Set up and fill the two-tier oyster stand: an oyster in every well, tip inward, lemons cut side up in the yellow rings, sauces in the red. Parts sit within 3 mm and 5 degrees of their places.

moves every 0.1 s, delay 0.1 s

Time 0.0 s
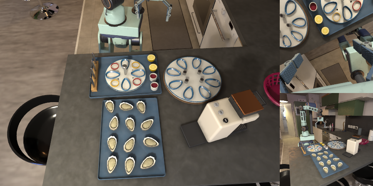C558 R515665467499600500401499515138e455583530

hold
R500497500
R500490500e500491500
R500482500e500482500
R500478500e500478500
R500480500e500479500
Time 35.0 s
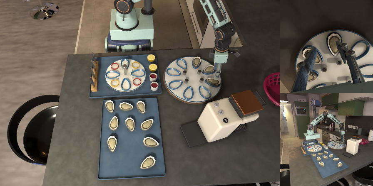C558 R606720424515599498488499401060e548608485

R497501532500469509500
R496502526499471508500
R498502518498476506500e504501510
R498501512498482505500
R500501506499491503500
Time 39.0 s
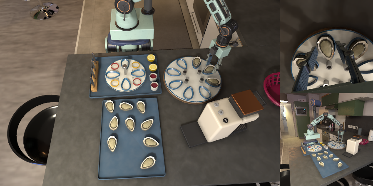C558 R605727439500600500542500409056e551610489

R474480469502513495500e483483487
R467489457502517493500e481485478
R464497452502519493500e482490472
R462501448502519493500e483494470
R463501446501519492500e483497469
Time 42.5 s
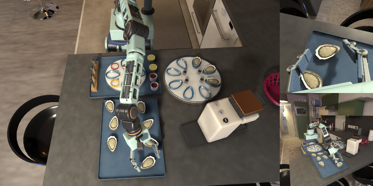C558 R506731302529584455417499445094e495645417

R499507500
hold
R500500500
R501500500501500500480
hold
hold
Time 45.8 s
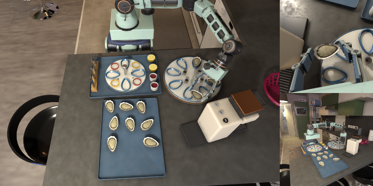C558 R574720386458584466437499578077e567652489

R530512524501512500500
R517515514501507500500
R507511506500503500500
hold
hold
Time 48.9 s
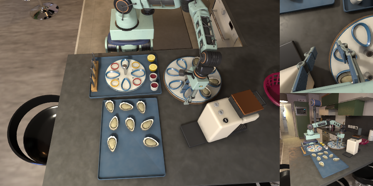C558 R557720382479598496483500599060e560641471

R462501472501509487500e478488466
R462501470500509487500e475490465
R463500468500509487500e471492463
R462501466500509487500e467496461
R463501463499509487500e463499460
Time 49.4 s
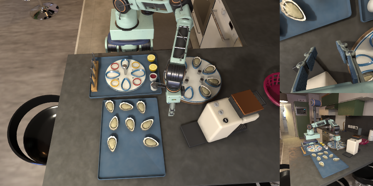C558 R534721364506600500502500600060e547635452

R463500458498509487500e458502460
R465500454498509487500e453508459
R466501449497509487500e447513459
R471501447497508488500e444520463
R477501450497508490500
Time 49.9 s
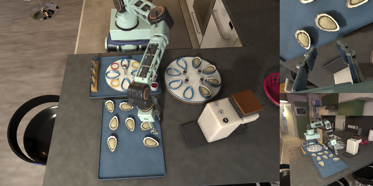C558 R517722343527596496517500599060e522638429

R485501460498506493500
R492500472498504495500
R498500486498502497500
hold
hold
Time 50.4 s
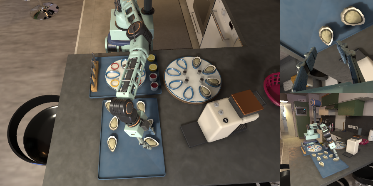C558 R509722324538592490526500597060e499648417

hold
R499507502
R499514505501501500500
R500519505
R500521503
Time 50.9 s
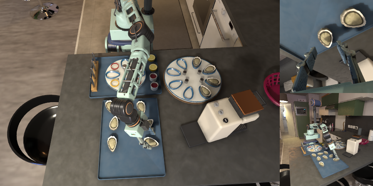C558 R509725325538592490527500596060e501648418

R501518501
R500513500
R500508500
R500505500
R500502500
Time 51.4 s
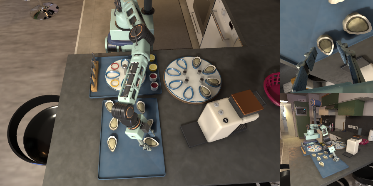C558 R509733326538592490527499596060e501652417

hold
R500500500500501500480
hold
R500500500500500500500
hold
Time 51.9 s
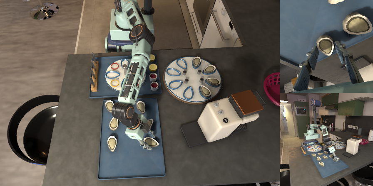C558 R509733326538592490528499596045e502652418

hold
hold
R500487501
R502475504500499500500e507486504
R510467517500496500500e522476511
R518468532500492500500
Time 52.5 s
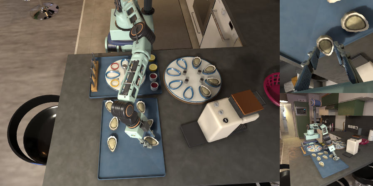C558 R509728327539592490527499596043e503649418

R525475545500489500500
R528486553501487501500
R530496558501485501500e540473532
R530500560501485500500e537478533
R529501561502485500500e533480534
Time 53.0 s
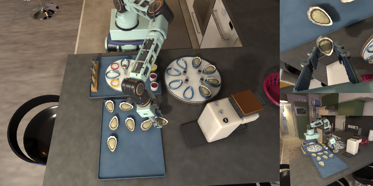C558 R520718347540592495510500599043e524631433

R528501561502485500500e528480535
R528502560501484501500e525481536
R528502562501484500500e523481538
R526502560501485500500e519483537
R524503558502485500500e516484537
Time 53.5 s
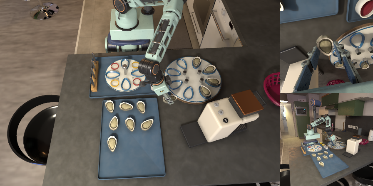C558 R537718383539592508480500598043e539619453

R522506555502486501500e513487534
R519508549501488501500e511490530
R514512535501491500500e509497519
R508514520501494500500
R503510509
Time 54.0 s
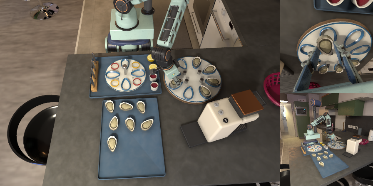C558 R547721409536592517460499591043e546613470

hold
hold
hold
R500505500
R500511500
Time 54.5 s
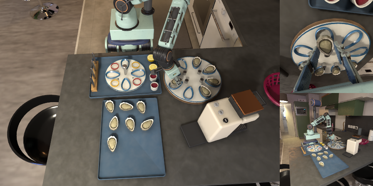C558 R548724412536592519456498590043e547614470

R500514500
R500512500
R500506501
R500502501
hold
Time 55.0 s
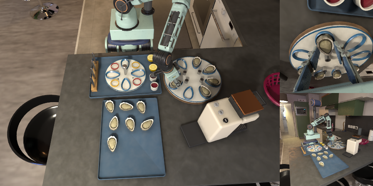C558 R548730412536592519456498590043e547616468

hold
R500501501500500500512
hold
hold
hold
hold
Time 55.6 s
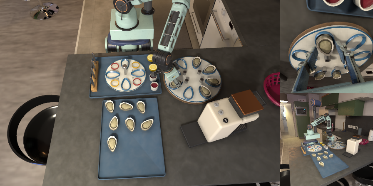C558 R548730412536591519456499590055e547616468

hold
R499488498e499496504
R495476493499499501504e496492505
R483476477498497504500e494496494
R471484460497495507500e493506480
R463494450496494509500e493515470
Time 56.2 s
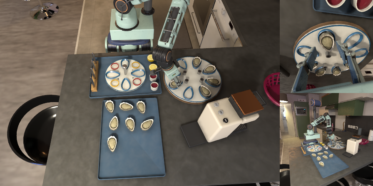C558 R545722408533593518455499589060e546614469

R461499446495493509500e491519466
R462503445494493509500e489522465
R462505443493494509500e487524465
R462505441493494509500e484525465
R464504442493494508500e480524466
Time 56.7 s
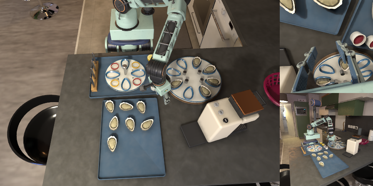C558 R527721382517598513445498583060e540625450

R466504443493494508500e478525468
R469504447493494507500e477523471
R477504459494496505500e481518479
R485502472495497504500
R493501486
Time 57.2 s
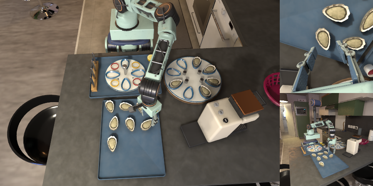C558 R508724351501600504436498577060e528638433

hold
hold
hold
R500509502499501500500
R499519504499502500500
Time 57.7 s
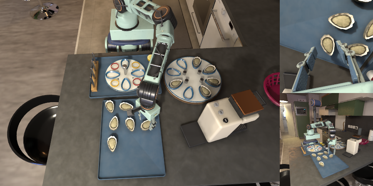C558 R506724347499600501435498576060e527640431

R500522504500502500500
R500519501
R500512500
R500507500
hold
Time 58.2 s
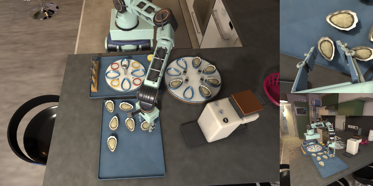C558 R506733349499600501437499577060e528643431

hold
R500500500500500500480
hold
hold
hold
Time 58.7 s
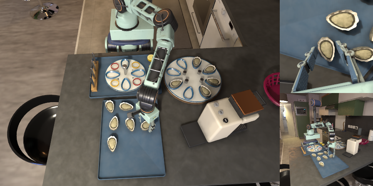C558 R506734349499600501437499577053e528643431

hold
hold
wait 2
R501488500
R504477503500499500500
R517473513500495500500e515483517
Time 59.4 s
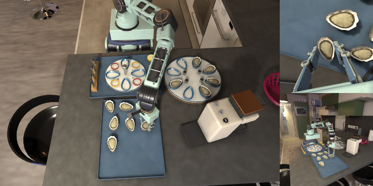C558 R506732349499600501437499577043e528642432

R531477524500492500500e525481526
R542485532500490500500e530481533
R545491537501488500500e530485535
R548496538501487501500
R550497538501487501500
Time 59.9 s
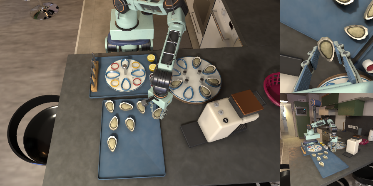C558 R520722360499600500427500569043e541632446

R550498539501488500500
R548497538501488499500e520491538
R548498538501488500500
R548499537501488500500
R544502535501488500500
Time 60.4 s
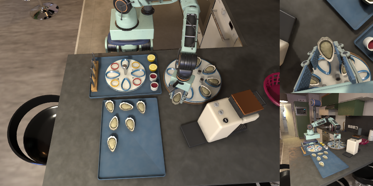C558 R549721382499600500412499548043e553627467

R537505530500490500500e511501527
R526510521500493500500
R515513512501496500500
R506509504
R502503500500500499500
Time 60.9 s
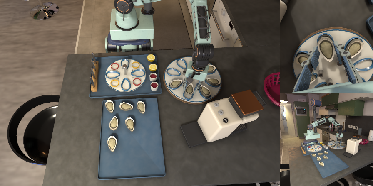C558 R566725396498600500406498533043e558627479

hold
hold
R500505500
R499510499
R499513499
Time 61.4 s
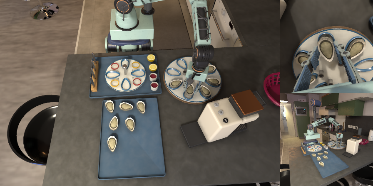C558 R567726396499600500406499533043e558627479

R499511500
R500507500
R500502500
hold
hold
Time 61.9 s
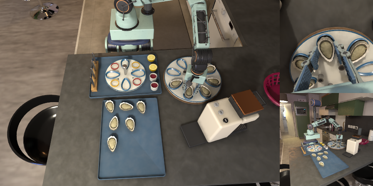C558 R566730396499600500406499533043e558629478

R500501500500501500512
hold
hold
hold
hold
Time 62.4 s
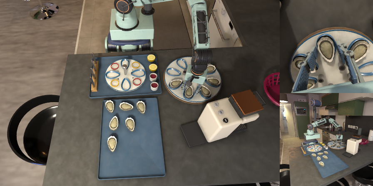C558 R566731396499600501406499534056e558629478

hold
R499489499
R495478497500499500504
R481475489500495500500e493488495
R465480481500492500500e489489485
R453489474500490500500e485490476
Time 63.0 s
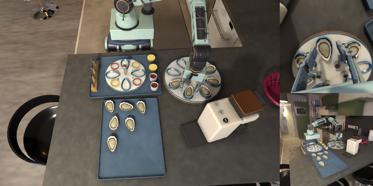C558 R561722393499600500404499529060e556626477

R449496471500489500500e483493470
R447501470500488500500e482497467
R447502469500488500500e481499467
R445502469499488501500e478500466
R445502470499488501500e476501466
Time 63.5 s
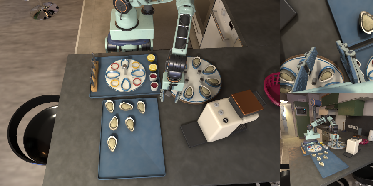C558 R536721379499600501401499510060e547622461

R446502470500488500500e474504466
R447502470500488500500e472505466
R446503470499487500500e470507466
R446503470499488501500
R449502471499489501500
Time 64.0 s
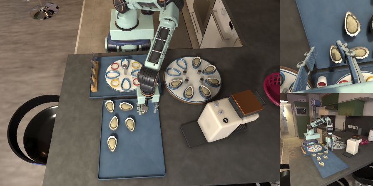C558 R504722361499600501401499485060e532625442

R454502474499490500500
R465501481499492500500
R477501488499495500500
R490500494
Re501504499
